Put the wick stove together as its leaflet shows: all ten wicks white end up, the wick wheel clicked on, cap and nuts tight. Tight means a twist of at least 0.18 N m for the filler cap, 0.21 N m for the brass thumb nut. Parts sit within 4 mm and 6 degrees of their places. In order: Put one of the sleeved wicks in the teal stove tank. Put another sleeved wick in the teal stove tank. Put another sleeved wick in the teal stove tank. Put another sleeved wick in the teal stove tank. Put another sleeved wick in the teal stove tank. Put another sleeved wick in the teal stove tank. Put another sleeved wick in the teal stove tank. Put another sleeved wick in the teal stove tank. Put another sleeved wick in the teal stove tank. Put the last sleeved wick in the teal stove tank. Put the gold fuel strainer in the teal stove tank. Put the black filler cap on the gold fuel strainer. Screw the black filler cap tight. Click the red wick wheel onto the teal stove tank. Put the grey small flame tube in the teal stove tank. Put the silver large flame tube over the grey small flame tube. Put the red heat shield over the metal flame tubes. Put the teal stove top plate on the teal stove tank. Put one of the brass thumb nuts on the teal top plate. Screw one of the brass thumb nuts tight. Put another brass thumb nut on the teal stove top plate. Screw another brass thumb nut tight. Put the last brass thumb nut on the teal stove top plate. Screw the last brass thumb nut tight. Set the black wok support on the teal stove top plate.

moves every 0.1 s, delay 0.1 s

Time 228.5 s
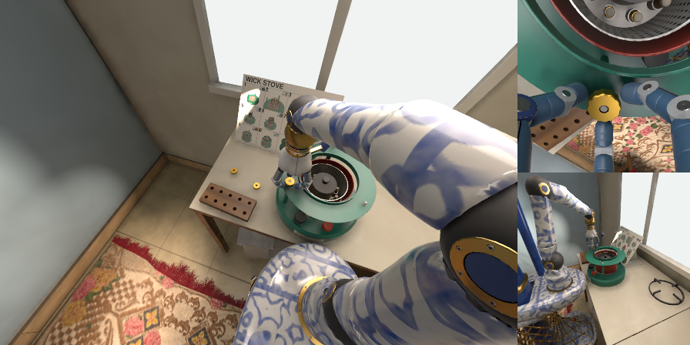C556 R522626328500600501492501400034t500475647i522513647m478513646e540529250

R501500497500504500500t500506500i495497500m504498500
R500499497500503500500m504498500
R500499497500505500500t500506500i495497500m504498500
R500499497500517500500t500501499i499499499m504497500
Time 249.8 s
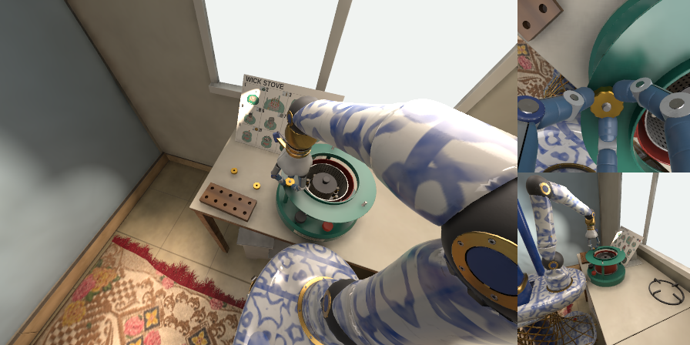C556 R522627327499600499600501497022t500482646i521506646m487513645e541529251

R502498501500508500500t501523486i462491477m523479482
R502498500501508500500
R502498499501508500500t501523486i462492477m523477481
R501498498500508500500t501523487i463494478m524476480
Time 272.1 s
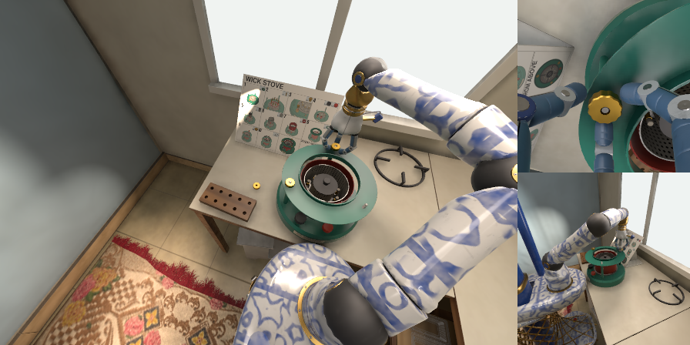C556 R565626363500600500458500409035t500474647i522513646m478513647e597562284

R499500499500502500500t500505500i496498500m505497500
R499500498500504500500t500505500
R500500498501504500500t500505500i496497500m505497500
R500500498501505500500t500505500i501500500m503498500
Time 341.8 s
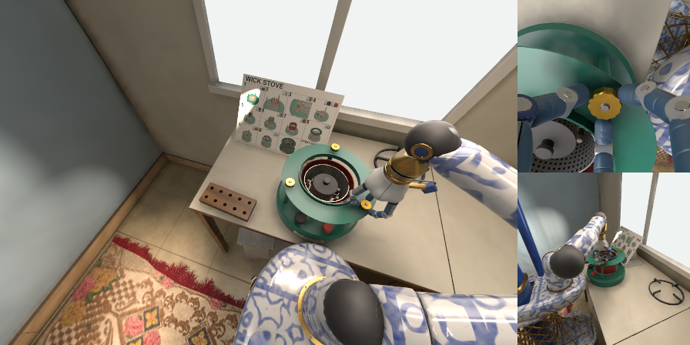C556 R575625309500600500437500423029t500478646i520511647m481511646e620577239

R499500498501505500500t500505500i501500500m504498500
R499500498500516501500t500501500i499499500m501499500
R499500498500531501500t500509496i486493494m512493494
R500500498501544500500t500518490i473487485m522486486
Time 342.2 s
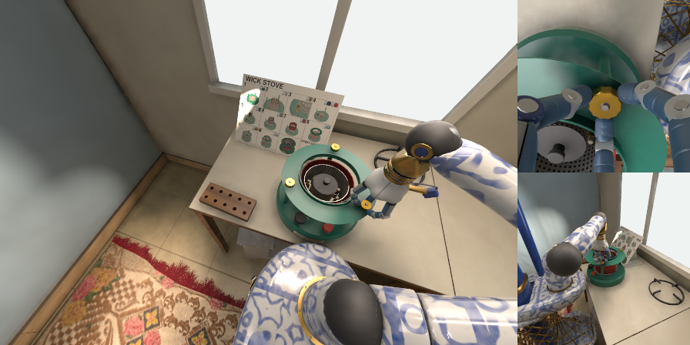C556 R574625309499600500418500443025t500480647i520510647m484510647e617572236

R500500498501551500500t500525485i467483477m529482478
R499499498501554500500t500524486i468484478
R499499498501555500500e478470506
R499499498501555500500
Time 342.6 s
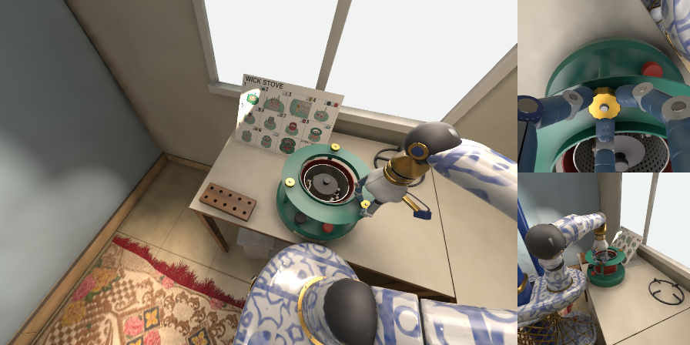C556 R575626309500600501402500521022t500481646i518510646m485510646e607559230

R499498498501554500500i470483479m527481480
R499498498500554500500
R499498497501555501500
R498498497501555500500
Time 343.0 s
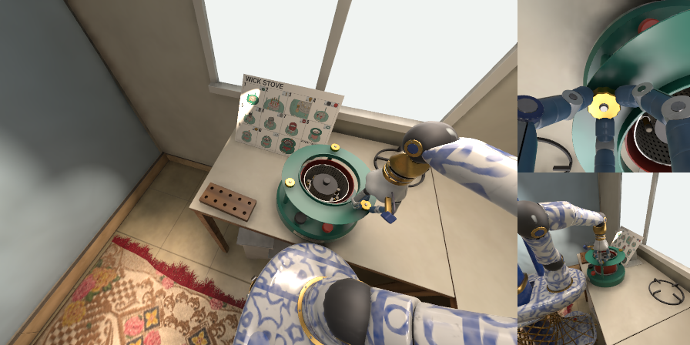C556 R575626309501600500452500588022t500481646i517510646m485510646e593546226

R498498496500554500500
R498498496500554500500
R497498495501555500500
R497498495500554500500
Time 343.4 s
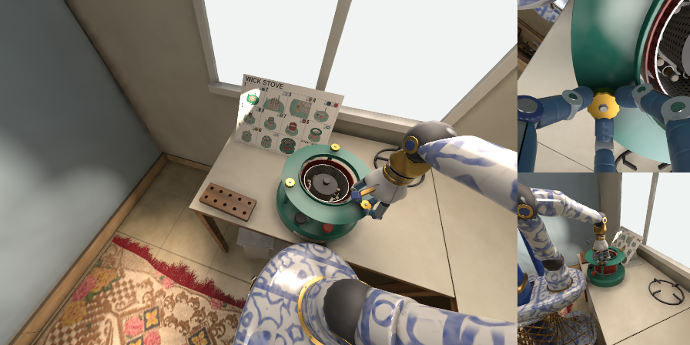C556 R575626309501600500534500594022t500481646i517510646m485510646e577537226

R497498495500554501500
R496498495500555500500
R496498495500555500500
R496498496500554500500m527481479e466487529
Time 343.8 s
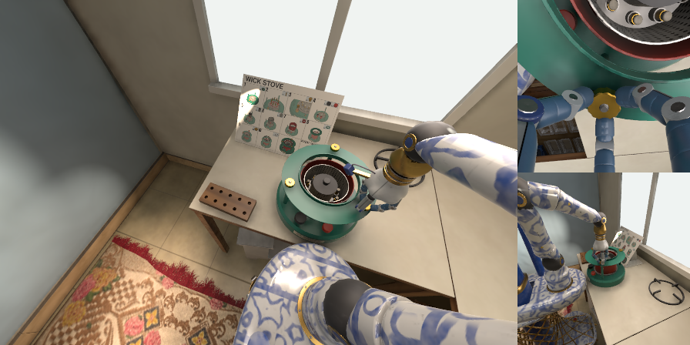C556 R575626309500600499589500546022t500481646i517510646m485510646e568533228

R496498496500554500500e468489530
R496498496500554500500e473491530
R497498496500552501500
R497498496500540501500
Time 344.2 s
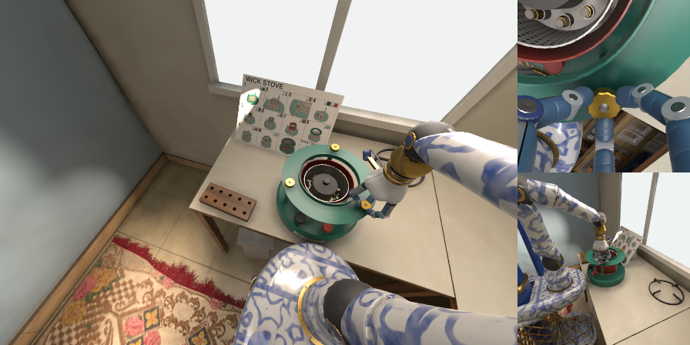C556 R575626309499600499590500456022t500481646i517511646m485510646e559531230

R497497496499528500500e489496525
R497497496499523500500t500521488i474484482m524482481e489496525
R497497496500521500500t500522488i472484481m526481480e485495526
R497498496500521500500t500523487i471483480m527480479e485494526
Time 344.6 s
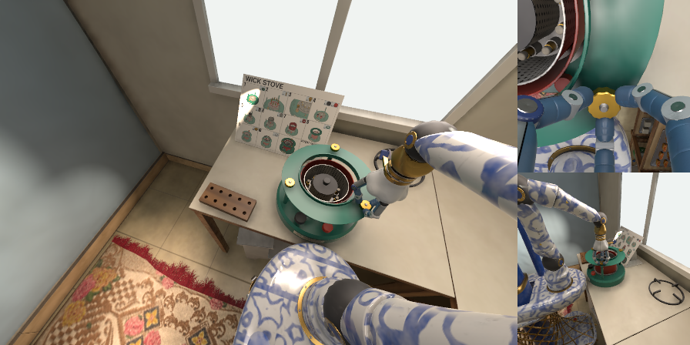C556 R574626309499600499569500428022t500481646i517510646m485510646e559531230

R497498496500522500500e490495525
R497497497500522500500i470484479e490496524
R497497497500521500500
R498497497500521500500m525478479
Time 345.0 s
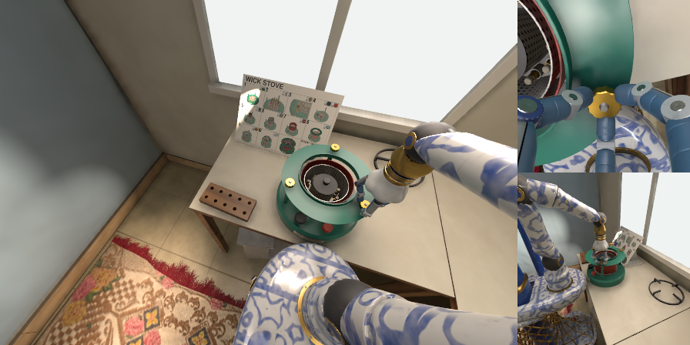C556 R574626309499600500538500407022t500481646i518509646m486511646e559531230

R498497497500522500500
R498497497500522500500
R499498497500521501500i468488479m523476479
R499498497500516501500
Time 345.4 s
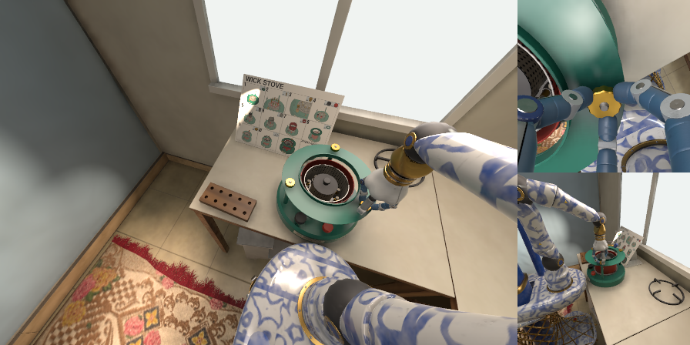C556 R574626309499600500506500400022t500481646i520506646m488512646e558530230

R499497497499511500500i466490479m521474480
R499497497499508500500
R499498497500508500500i466491479m520473479
R498500496500498500500
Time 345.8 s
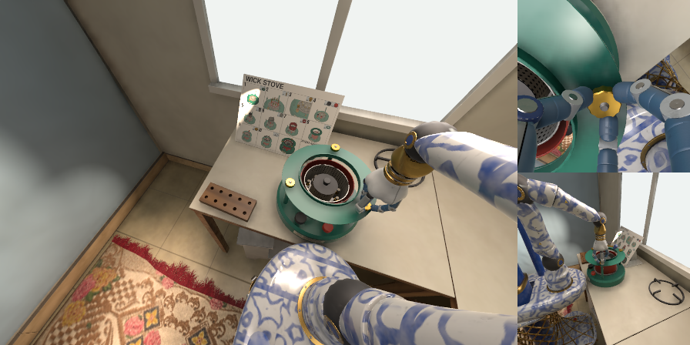C556 R574626309499600500494500400022t500481646i519506646m488513646e558530231

Rt501523487i465492479m520471479
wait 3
R498499497t500513494i482494491m512485490
R498498497t500501500i500499500m501500500
R498496497t500499500i501500500m499500500
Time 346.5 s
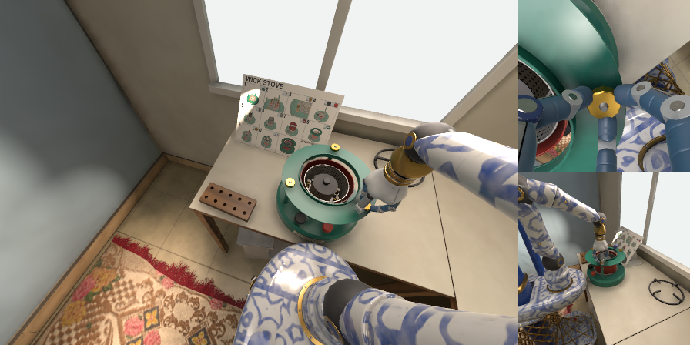C556 R574626309499600500498500400022t500481646i518508646m487512646e558530230

R498495497t500498500i501501500m499500500
R498493496t500498499i501501499m499499499
R497492496t500498499m499500499
R497493497t500499500m497501500
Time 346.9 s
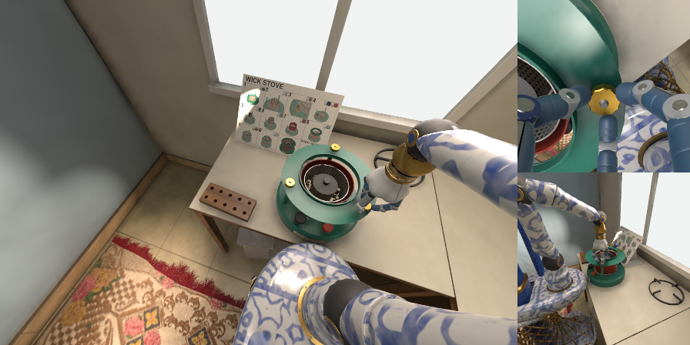C556 R574623309499600500498500400026t500478646i520509646m485513646e559531229

R498495497t500499501i501502501m495500501
R498497497t500499501m495499501
hold
Rt500499500i500501500
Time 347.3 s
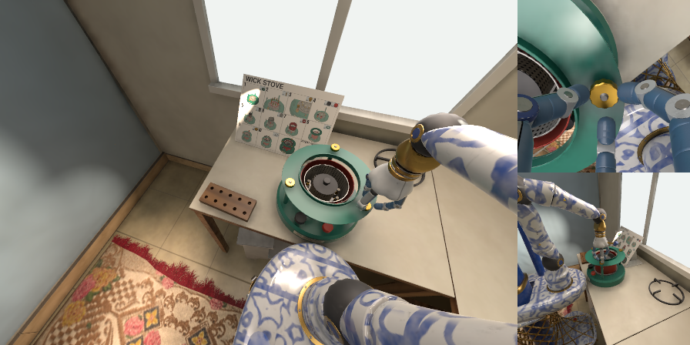C556 R574621309499600500497500400031t500477646i521511647m481513646e559531228

hold
Rt500497500i501502500m497501500
R499494498t500492500i506505500m493504500
R503489502500499500500t500487500i511507500m488506500
R510489508500493500500t500483500i515509500m485508500
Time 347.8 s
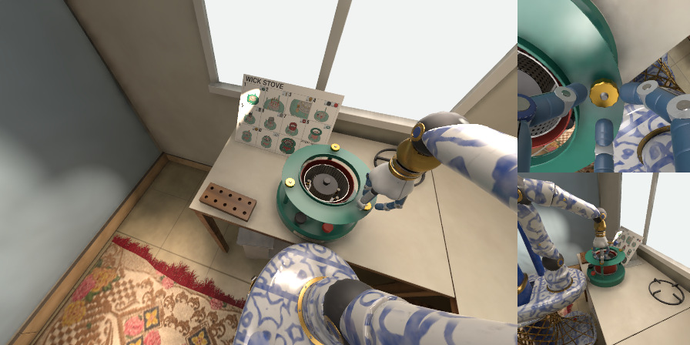C556 R575620309499600500497500400036t500473647i523513647m478513647e559531228

R517491515499486501500t500482500i517509500m483509500e472491555
R525496523499479501500t500482500i517509500m483510500
R532500530500473500500t500482500i517510500m483510500e452500593
R537504535502469499500e453513606
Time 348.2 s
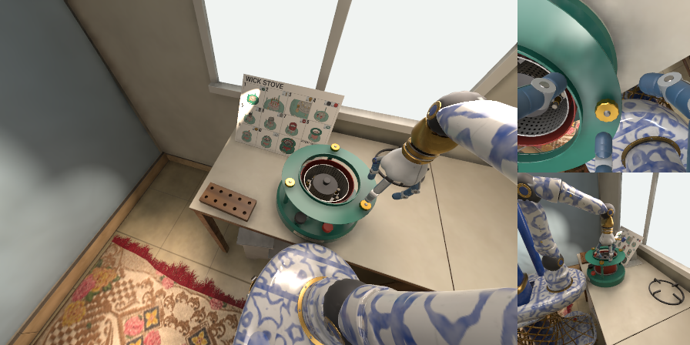C556 R585616320499600499523499403083t500450647i543524647m457525647e549529249

R540511537501468499500e466528614
R541514539501467499500e486540607
R541516537501466500500e506548594
R541516536502466500500e520554581
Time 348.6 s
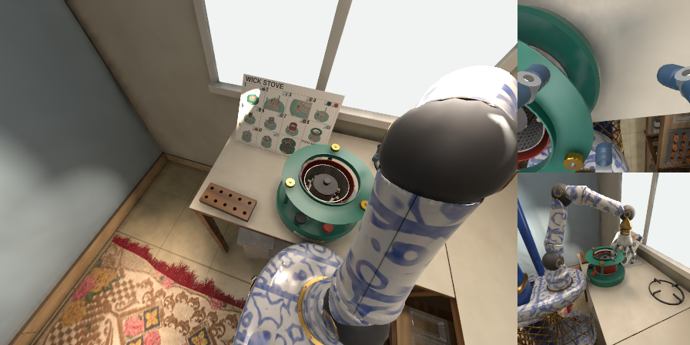C556 R603621337499600499567499426103t500440647i552530647m448530647e541541287

R540517536502468500500e529556568
R534517531501472500500e533554555
R529517524501476500500e531553544
R526517519502479500500e526571548
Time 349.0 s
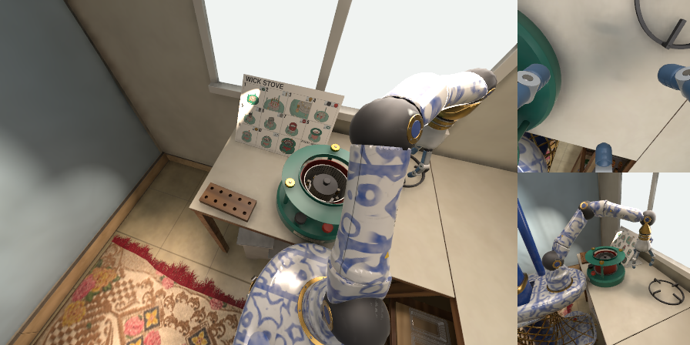C556 R618626351499600499592500460104t500440647i552530647m448530647e548555304

R518516515501484500500e518585547
R505511509500491499500e514561529
R499505501501496500500e513529511
hold
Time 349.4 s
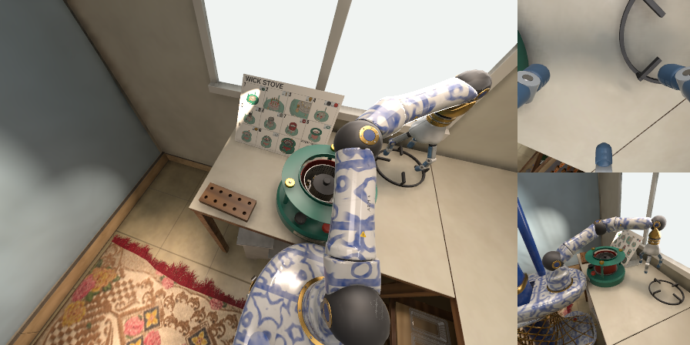C556 R626632359500600499599500484104t500440647i552530647m448530647e552580320

hold
R499501498
hold
hold
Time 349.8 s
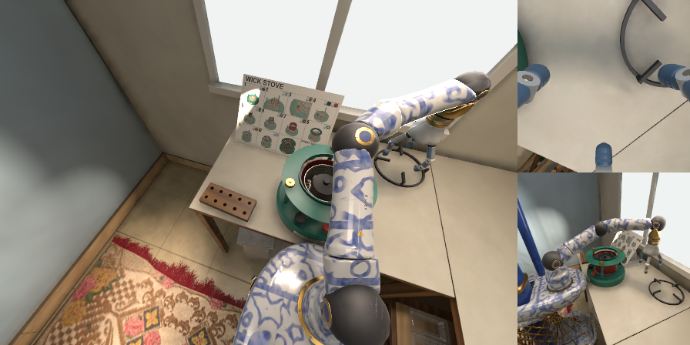C556 R626632359500600500599500484104t500440647i552530647m448530647e552580320

R499494495e512501498
R498487492e512494496
R497480488e511493495
R496474486
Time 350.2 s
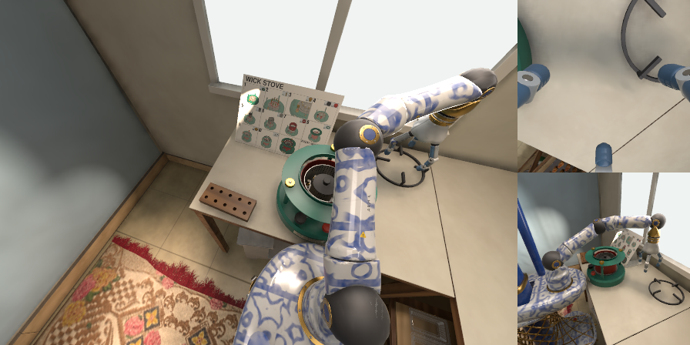C556 R626627357500600500599500484104t500440647i552530647m448530647e551575318

R495466483
R495462481
R496465482
R496470484
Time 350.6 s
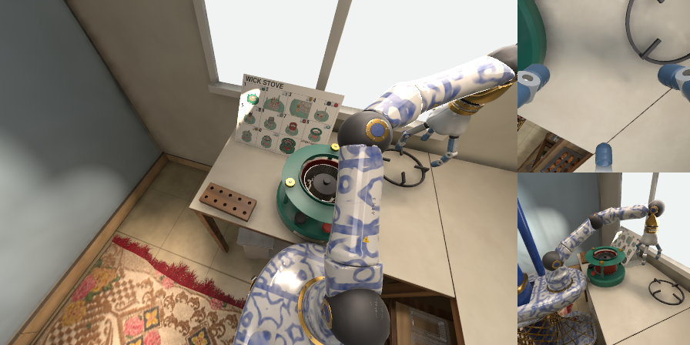C556 R624611350500600501599500484104t500440647i552530647m448530647e550566313

R496476487
R497483490
R498491494
hold
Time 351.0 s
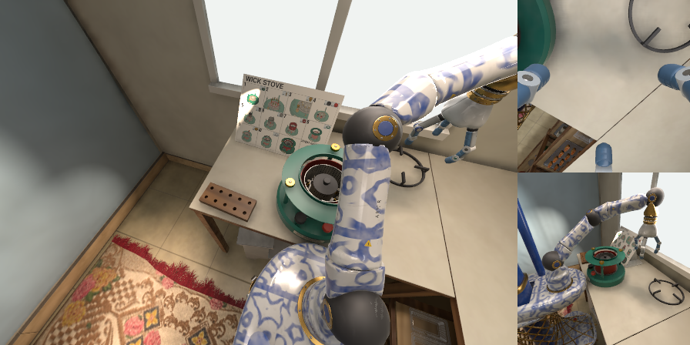C556 R623603346500600500599500484104t500440647i552530647m448530647e550563310

hold
hold
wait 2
R497499498500500499500
R494495497500500498500
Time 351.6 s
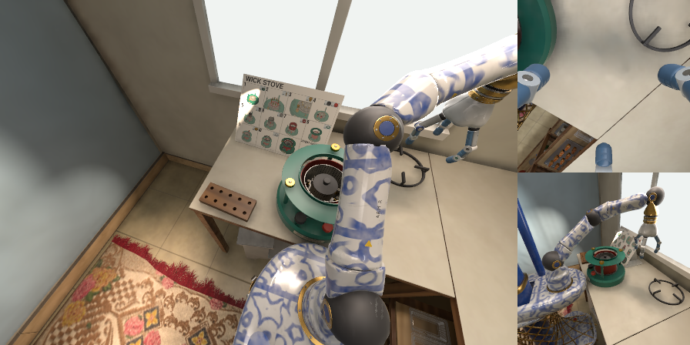C556 R623602346500600500599500484104t500440647i552530647m448530647e549563310

R489488496500499497500
R485482495499497496500e497496498
R480477493499496496500e493491493
R476472490499495495500e488488490
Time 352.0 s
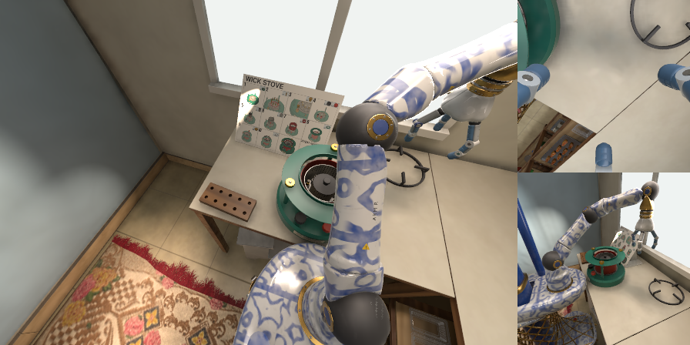C556 R617595344505600499599495488104t500440647i552530647m448530647e542557306

R473468486499494494500e485486486
R472466481499494494500e484483482
R472466477498493494500e485482477
R473468472497491494500e487481472
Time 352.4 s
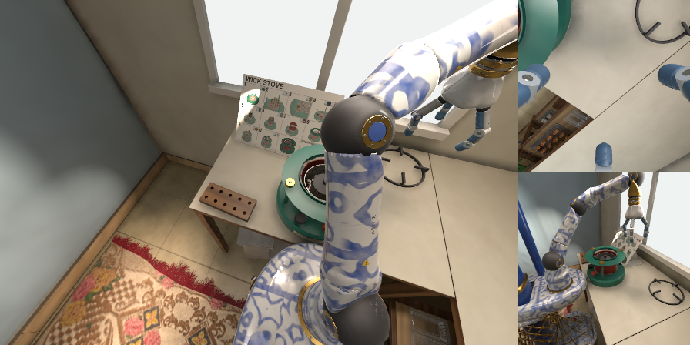C556 R606581337514599499599486498104t500440647i552530647m448530647e530546292

R476471468497490495500e491481469
R481475464496489495500e496482467
R487482464495488496500e503484467
R493490466494486497500e511487470
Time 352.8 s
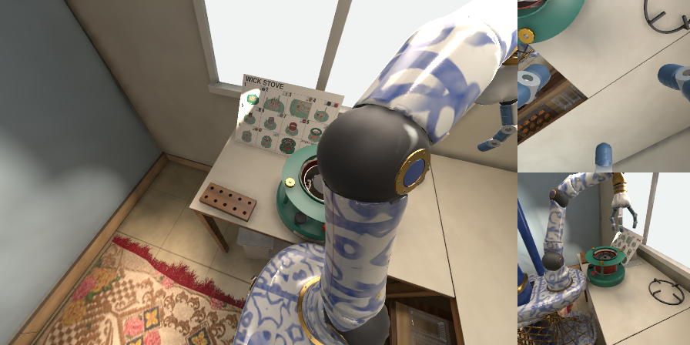C556 R599570324521598497597480516104t500440647i552530647m448530647e525535270

R503497466494486497500e518488472
R513503467495488498500e530489472
R514508478496487500500e545489472
R518509488499488501500e558491474
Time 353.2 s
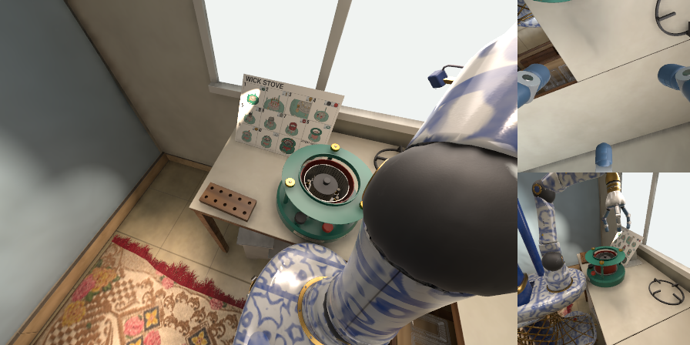C556 R602571317524597497589480542104t500440647i552530647m448530647e532530255

R524510494502493503500
R520515508504494507500e578500486
R522515513507497508500
R521520518506499509500e576512506
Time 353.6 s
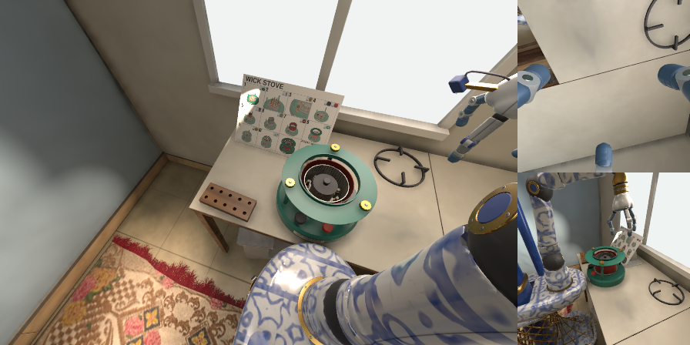C556 R612575322516599505586484548104t500440647i552530647m448530647e552529250

R520522522504501508500e568516518
R516526525502501507500e559519528
R512528525501501506500e548521535
R509530523499501505500e539522539
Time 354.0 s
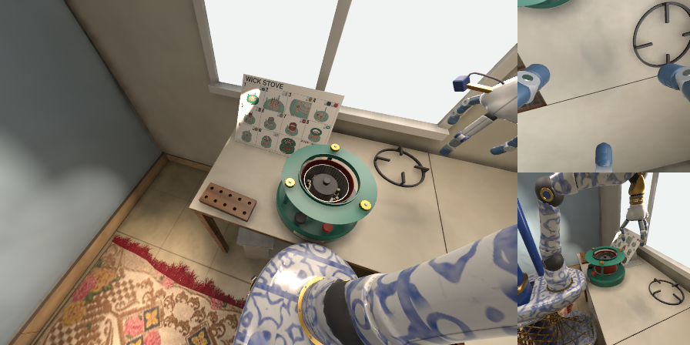C556 R620585333504600507589493546104t500440647i552530647m448530647e570534256

R506530522498501503500e532523541
R503527520498500502500e526523540
R501523517497500501500e520522538
R499520513497500500500e517520536
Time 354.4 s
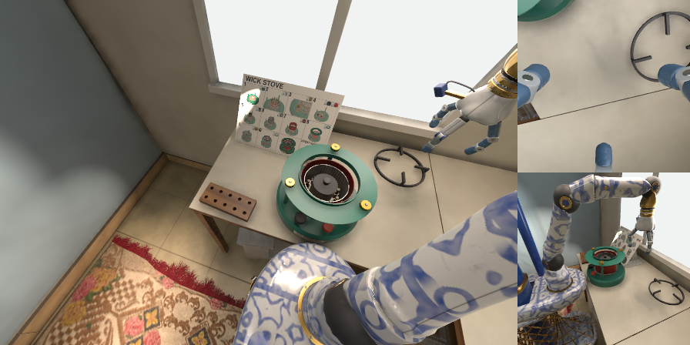C556 R622597343500600502589499545104t500440647i552530647m448530647e577539267

R499517510e514519531
R499512506499500500500e512518527
R499506502
R499502499
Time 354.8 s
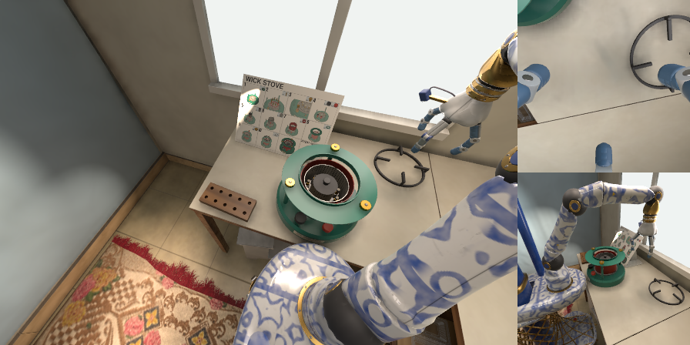C556 R621603347499600499589501545104t500440647i552530647m448530647e578541272

hold
hold
hold
R501507500
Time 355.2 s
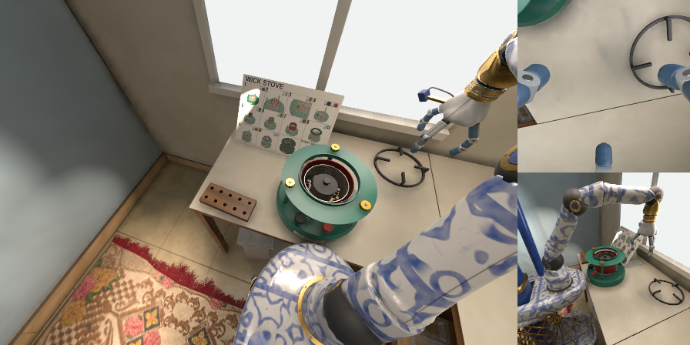C556 R621603347500600500589500545104t500440647i552530647m448530647e578541272

R504513503501500499500
R506521507
R508528509
R511535513
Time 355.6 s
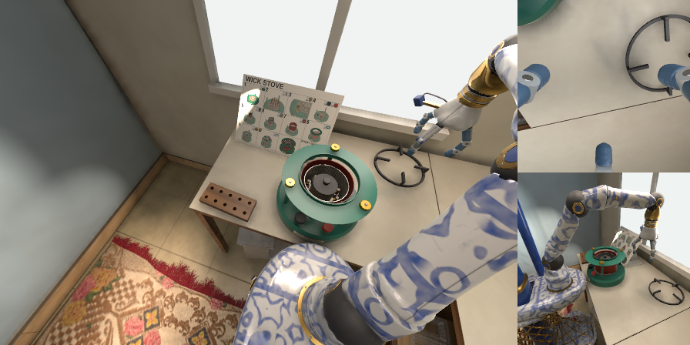C556 R624612351500600500589500545104t500440647i552530647m448530647e581544275

R512539515
R512541515
R513542515
R513542515
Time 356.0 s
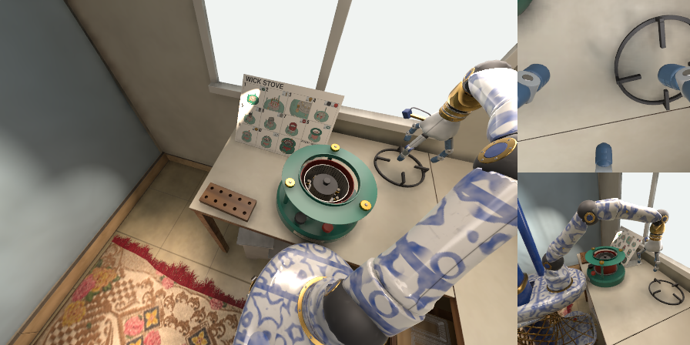C556 R630629359500600500589500545104t500440647i552530647m448530647e588554284

R512542515
R512542515
R511542514
R510540512
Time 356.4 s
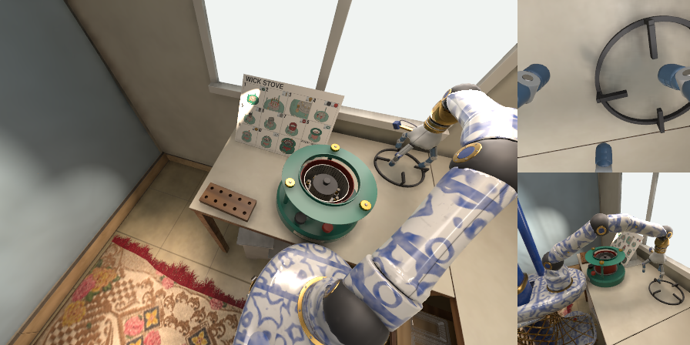C556 R635646366500600500589500545104t500440647i552530647m448530647e592563291

R508536509
R505530506
R503524503
R501517500
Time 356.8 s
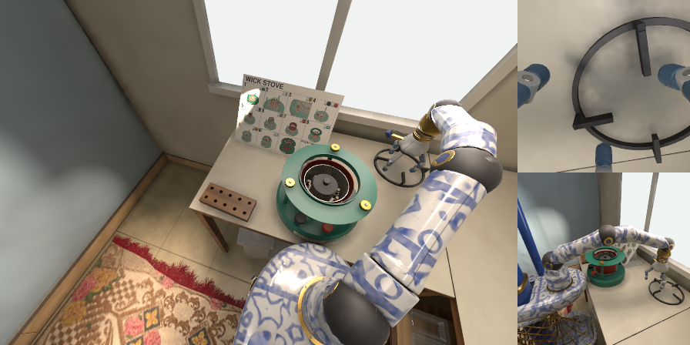C556 R639662371500600500589500545104t500440647i552530647m448530647e596578298

R500511499500500500500
R499506498
hold
hold
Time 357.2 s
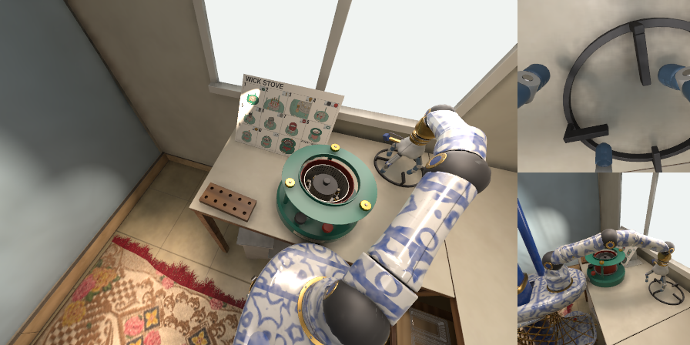C556 R640665372500600499589500545104t500440647i552530647m448530647e597580300

hold
R498502496
R499504495
R499509495501501500500
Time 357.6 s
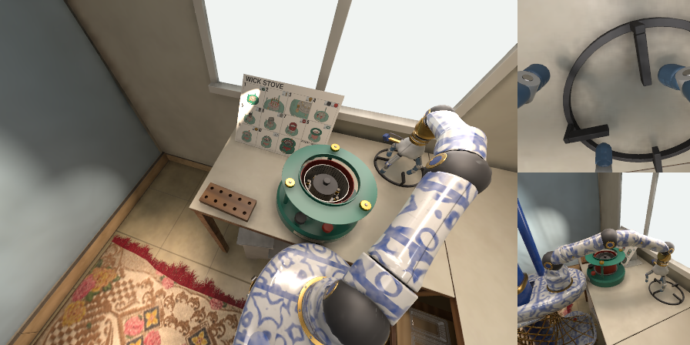C556 R640665371500600500589500545104t500440647i552530647m448530647e597580300

R499514496
R499517497
R498517497
R498513497
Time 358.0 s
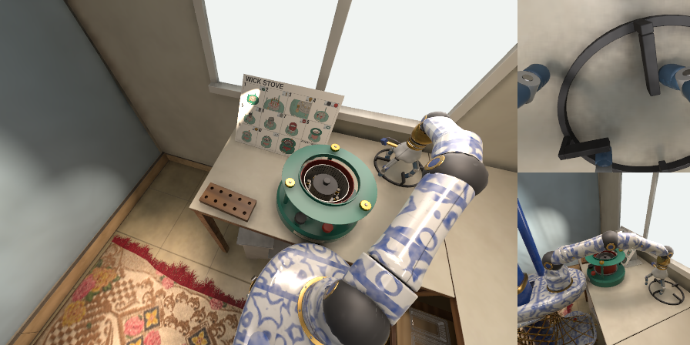C556 R640671371500600500590500544104t500440647i552530647m448530647e598583300

R498509496
hold
hold
R498501497
